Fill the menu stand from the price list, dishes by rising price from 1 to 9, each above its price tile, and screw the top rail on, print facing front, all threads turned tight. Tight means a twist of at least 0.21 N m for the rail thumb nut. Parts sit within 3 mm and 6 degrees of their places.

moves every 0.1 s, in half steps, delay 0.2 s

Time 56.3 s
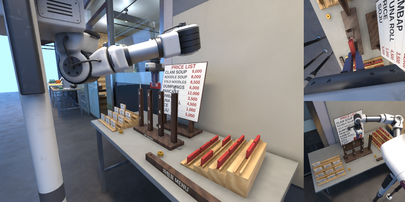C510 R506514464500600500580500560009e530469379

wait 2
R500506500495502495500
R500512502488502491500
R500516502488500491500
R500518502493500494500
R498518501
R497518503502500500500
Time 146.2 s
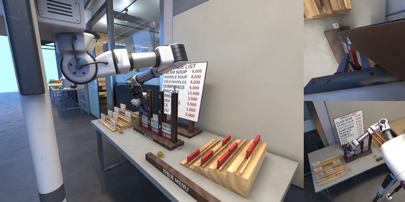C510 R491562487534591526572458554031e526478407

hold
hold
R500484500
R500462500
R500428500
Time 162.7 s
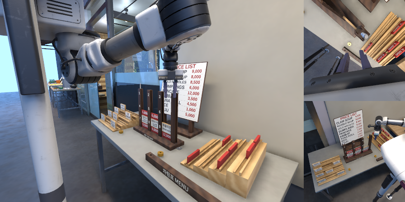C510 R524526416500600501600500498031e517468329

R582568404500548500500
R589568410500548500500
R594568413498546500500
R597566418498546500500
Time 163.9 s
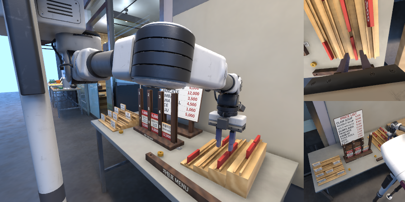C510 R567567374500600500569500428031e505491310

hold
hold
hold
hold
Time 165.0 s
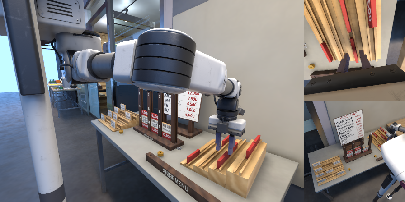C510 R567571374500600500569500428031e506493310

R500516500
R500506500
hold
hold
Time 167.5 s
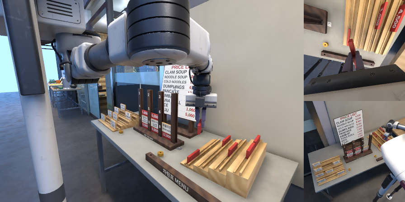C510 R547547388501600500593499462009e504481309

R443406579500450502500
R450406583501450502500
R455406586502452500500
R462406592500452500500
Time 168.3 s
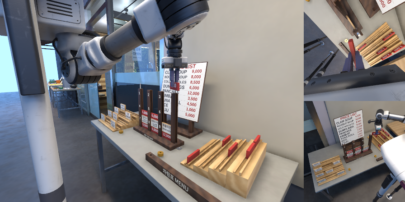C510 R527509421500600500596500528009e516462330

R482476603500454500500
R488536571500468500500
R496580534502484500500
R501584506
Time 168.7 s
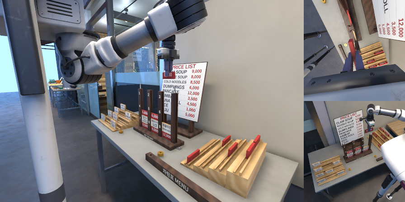C510 R523499441500600499582500557009e523457351

R502556500
R500526500
hold
hold
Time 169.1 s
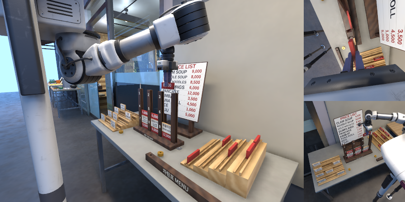C510 R523513443500600500580500560009e526464354

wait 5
R500506500493500494500
R500510500488500491500
R498514501488500491500
R498516501
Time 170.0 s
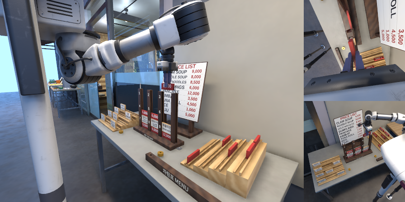C510 R523514443501600499580500560009e527463354

R498518501
R497518503502500500500
R500526502507500506500
R502536499512500509500
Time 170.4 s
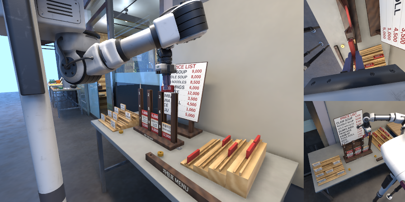C510 R522517443505600494580500560009e527462357

R502542499512500509500
R502538499
R500524500
hold
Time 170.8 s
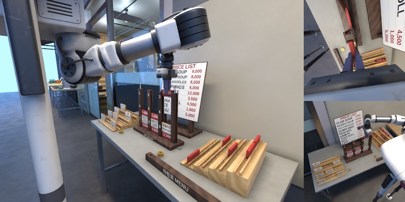C510 R522524443500600500580500560009e528468354

hold
hold
R500502500503500497509
R500506500506500491500
R502512500512500484500
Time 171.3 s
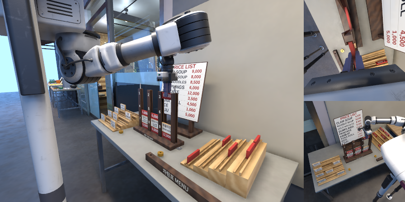C510 R522527443500600500580500560009e528470353

R504518501515500479500
R505524503518500473500
R503522503518500473509
R505522503518500473500
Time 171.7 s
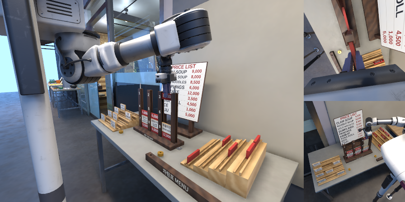C510 R522528443509599507579488560012e527470350

R506524501518500475509
R506536501517500479509
R506550501514500483500
R503570503509500490509
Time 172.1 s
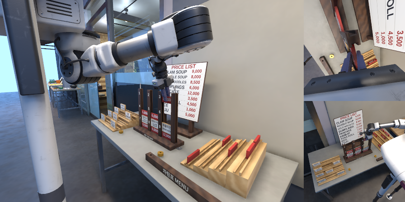C510 R523533444526594519575467557016e526471344

R505588503
R503596503
R504596501500500498500
R504578501
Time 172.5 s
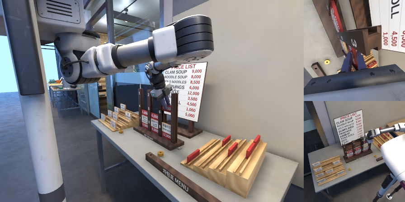C510 R523545444533591525573458554016e526477343

R506556501
R503528503
R503512503
hold
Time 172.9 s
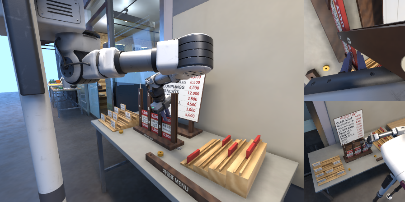C510 R523560444534591525573458554016e528486345

hold
hold
R504504501500500500515
hold
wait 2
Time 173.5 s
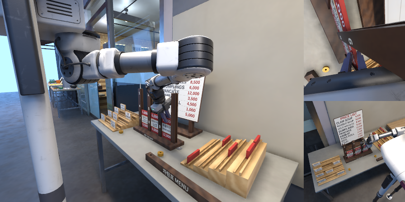C510 R523561444534591526572458554016e528487345

hold
hold
hold
hold
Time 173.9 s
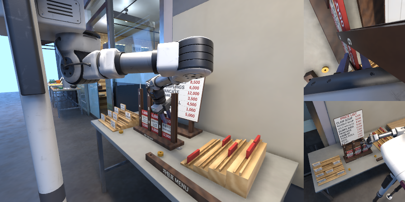C510 R523562444534591526572458554031e528487345

R500482500
R500460500
R500424500e494462492
R500394502
R498372501500500502500
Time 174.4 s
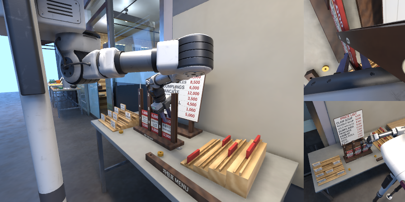C510 R523558444534591526572458554031e528485344

R498366501497500505500
R498376500488500516500
R498390500480500526500
R496404501476500533500
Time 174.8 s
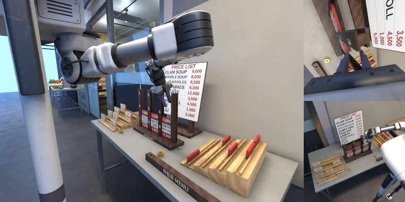C510 R523535444533591525573459555031e525472342

R487416503475500535500
R455446510476500533500
R419478520479500528500
R394520531486500517500
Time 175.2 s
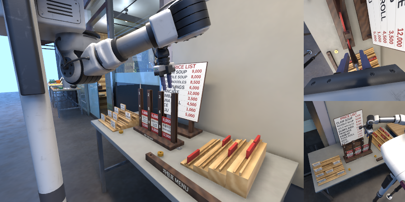C510 R522515444513599510579483559031e525462349

R385550535
R381568536
R381570536e514514583
R382570540e510514597
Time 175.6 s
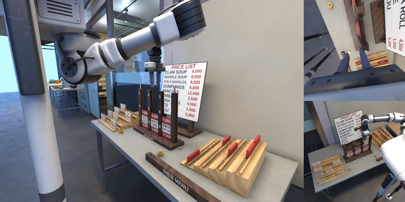C510 R503516449500600500580500560031e527459362

R385570545
R389572552
R394572560
R399574565
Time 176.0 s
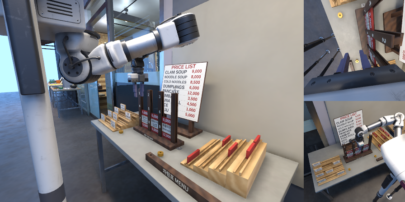C510 R482528455501600499580500560031e528461382

R404574570
R409576575
R413576582
R418578588504500501500
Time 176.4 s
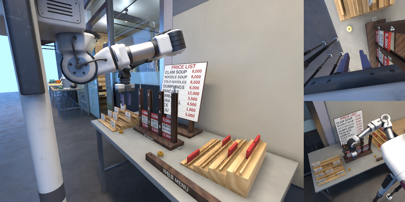C510 R459545469501600499580500560031e523466409

R424576589
R430574588
R438566582
R453550563
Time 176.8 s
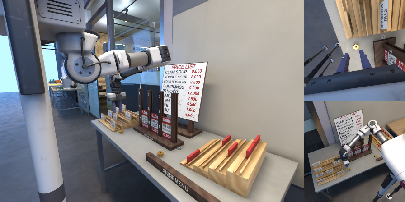C510 R442561485501600500580500560031e510476433

R470532542
R489514522
hold
R501500502
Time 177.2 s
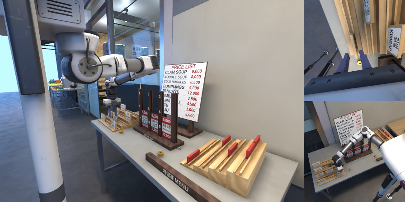C510 R431572498501600500580500560031e499485445

hold
hold
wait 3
R500510500
R500522500
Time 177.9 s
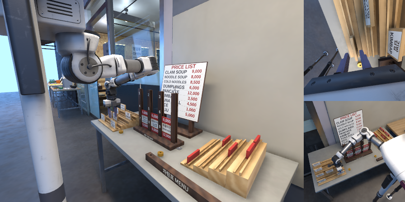C510 R431572499500600500580500560031e498486446

R502540500
R502548500
R500546498
R500532500
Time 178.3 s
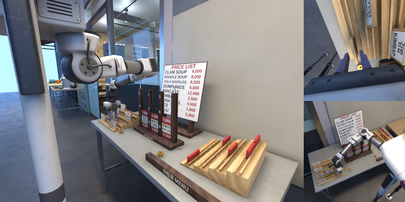C510 R431578499501600500580500560031e498488446

R500518500
hold
hold
hold
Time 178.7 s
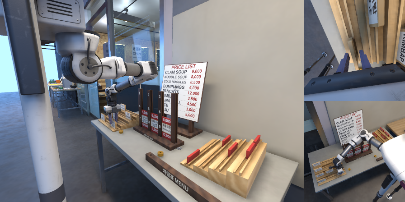C510 R431584499501600500580500560031e497492447

R500500500500500500469
hold
hold
hold
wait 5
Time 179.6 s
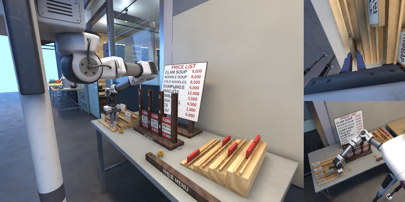C510 R431584499500600500580500560010e497492447

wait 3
R500484500
R502464499
R510430494
R522408485
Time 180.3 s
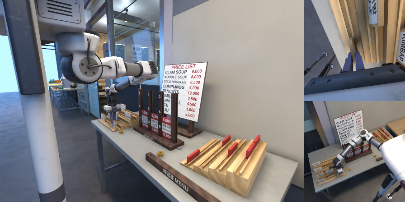C510 R431582499500600500580500560009e497491447

R546400470
R572406455
R589416445
R594420440e570456403
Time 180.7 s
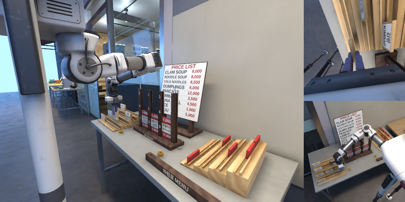C510 R437564495501600501580499560009e503481442

R595424438e563460398
R596424440
R596424440
R596424440
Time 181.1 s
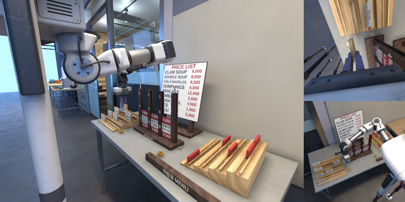C510 R456548483500600501580499560009e517471423

R594424440
R594424440498500500500
R594422440
R596422442
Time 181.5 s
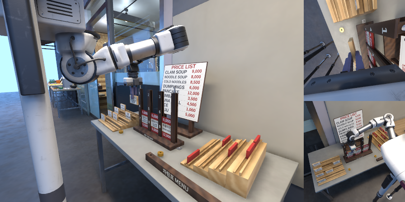C510 R475532471500600501580499560009e525463400

R596424442
R596424442
R594424442
R594422442
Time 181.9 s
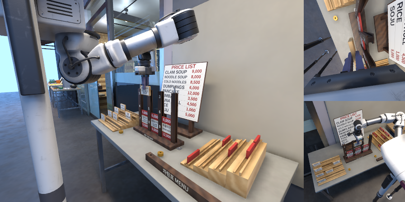C510 R494517460500600501580500560009e527458378

R594424442
R591434443
R572484453
R550536469
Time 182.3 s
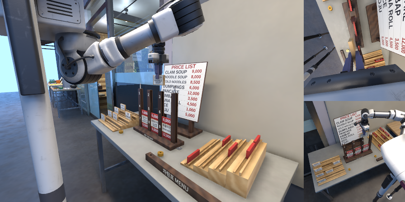C510 R514501448500600501580500560009e525456361

R526560485
R509550496
R500526500
hold
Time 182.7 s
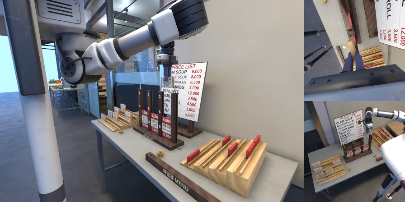C510 R523507443500600500580500560009e525460354

R500500500
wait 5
R500506502493500496500
R501510502488502491500
R499514504488500491500
R500516502493500494500
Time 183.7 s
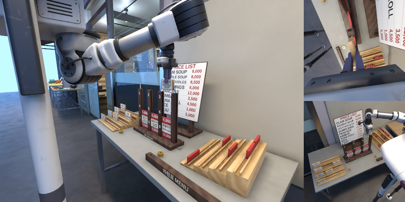C510 R522509443501600499580500560009e526461354

R497518503
R497518503502500500500
R500526502509500506500
R503538495514500509500
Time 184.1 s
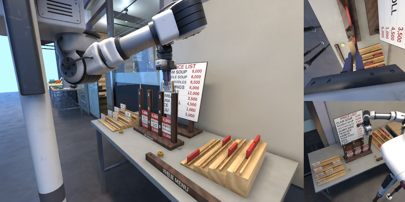C510 R522512443505600493580500560009e526459358

R503560495510500509500
R503572497
R502554500500500500500
R500524500
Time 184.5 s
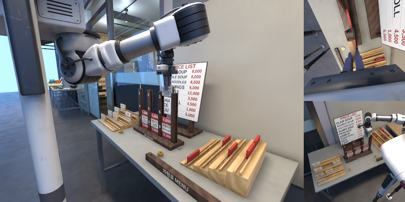C510 R522520443500600500580500560009e527466353

hold
hold
hold
R502502500503500497509
